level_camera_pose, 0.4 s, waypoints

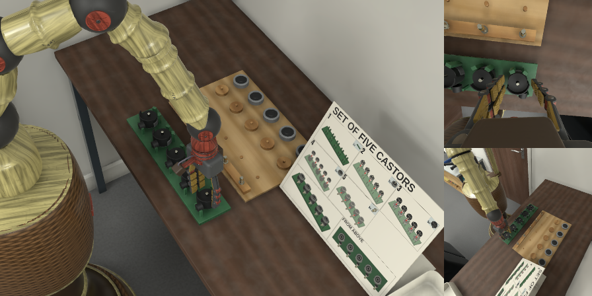R -50 1436 1036, 0 100 0, 64 0 -77, 64. Base. Camera 1491, 0 77 64, 100 1 0
R488859509500600500564500423064 B500500500

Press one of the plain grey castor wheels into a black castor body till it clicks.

R490850521500600500563500422061
